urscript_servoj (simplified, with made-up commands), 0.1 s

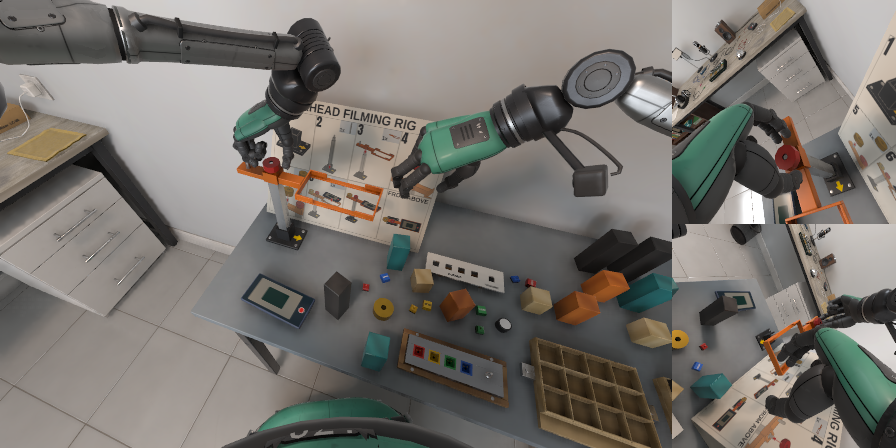R joints 66 76 -57 123 105 -58 -56, 425 -182 264, 33 3 -94, -1 100 3, 48, tips 15 16 124, 23 78 126, 6 79 125, -10 40 66, -21 40 59. L joints 112 12 -113 79 83 -99 133, 547 78 241, 1 -1 -100, -34 -94 0, 45, tips 15 -17 124, 24 -77 125, 6 -78 125, -10 -41 66, -21 -39 59. Torso joints 286. Base. Head -5 46. Camera 115 -8 566, 63 -6 -77, -9 -100 1
right: servoj([1.1532, 1.3348, -0.9953, 2.1483, 1.8392, -1.0199, -0.9804])
right: rq_move(129)
right: set_thumb([0.015, 0.016, 0.124])
right: set_index([0.023, 0.078, 0.126])
right: set_middle([0.006, 0.079, 0.125])
right: set_ring([-0.010, 0.040, 0.066])
right: set_little([-0.021, 0.040, 0.059])
left: servoj([1.9520, 0.2024, -1.9756, 1.3775, 1.4529, -1.7365, 2.3203])
left: rq_move(134)
left: set_thumb([0.015, -0.017, 0.124])
left: set_index([0.024, -0.077, 0.125])
left: set_middle([0.006, -0.078, 0.125])
left: set_ring([-0.010, -0.041, 0.066])
left: set_little([-0.021, -0.039, 0.059])
set_torso([0.286])
set_base([0.000, 0.000, 0.0000])
set_head([-0.0886, 0.8042])

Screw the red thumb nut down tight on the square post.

right: servoj([1.1540, 1.3355, -0.9941, 2.1486, 1.8412, -1.0202, -0.9807])
right: rq_move(128)
right: set_thumb([0.015, 0.015, 0.124])
right: set_ring([-0.010, 0.040, 0.065])
left: servoj([1.8680, 0.0501, -1.9541, 1.0265, 1.6327, -1.9367, 2.6094])
left: set_thumb([0.016, -0.017, 0.124])
left: set_middle([0.006, -0.077, 0.125])
set_base([0.000, 0.000, 0.0003])
